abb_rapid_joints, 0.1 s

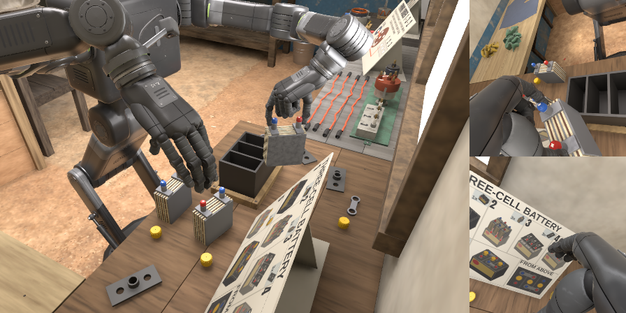R joints 122 65 -104 113 -99 74 -131, 472 -290 340, 0 0 -100, 100 0 0, 96, tips 15 -12 123, 21 106 124, 4 106 125, -13 107 122, -28 104 102. L joints 88 18 -76 61 119 -101 -88, 481 57 251, 0 0 -100, 74 67 0, 45, tips 15 -7 125, 15 -88 126, 6 -45 63, -10 -43 56, -22 -42 51. Torso joints 344. Base. Camera 780 -587 671, -46 65 -61, 81 58 2
T_ROB_R: MoveAbsJ [122.2,64.8,-103.5,112.6,-99.4,74.0,-130.6], vmax, fine, tool0;
T_ROB_R: g_MoveTo 96.0;
T_ROB_R: Set_thumb [14.9,-12.0,123.1];
T_ROB_R: Set_index [21.1,105.6,124.2];
T_ROB_R: Set_middle [3.9,106.3,125.3];
T_ROB_R: Set_ring [-12.6,106.7,121.6];
T_ROB_R: Set_little [-28.2,104.4,102.2];
T_ROB_L: MoveAbsJ [88.1,17.8,-75.9,61.5,118.8,-101.3,-88.2], vmax, fine, tool0;
T_ROB_L: g_MoveTo 44.6;
T_ROB_L: Set_thumb [15.3,-7.1,124.7];
T_ROB_L: Set_index [15.5,-88.4,125.6];
T_ROB_L: Set_middle [6.1,-45.1,62.7];
T_ROB_L: Set_ring [-10.0,-43.1,55.8];
T_ROB_L: Set_little [-21.9,-41.8,50.7];
Set_torso [344.2];
Set_base [0.0,0.0,0.0];

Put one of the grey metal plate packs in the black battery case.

T_ROB_R: MoveAbsJ [122.3,64.8,-103.5,112.7,-99.5,74.0,-130.6], vmax, fine, tool0;
T_ROB_L: MoveAbsJ [89.5,18.2,-76.1,65.8,121.5,-105.9,-91.2], vmax, fine, tool0;
T_ROB_L: g_MoveTo 29.7;
T_ROB_L: Set_thumb [17.8,-45.7,116.9];
T_ROB_L: Set_index [18.3,-50.4,118.6];
T_ROB_L: Set_middle [6.1,-45.2,62.7];
T_ROB_L: Set_ring [-10.1,-43.3,55.7];
T_ROB_L: Set_little [-21.6,-41.8,50.6];
Set_base [0.2,0.0,0.0];
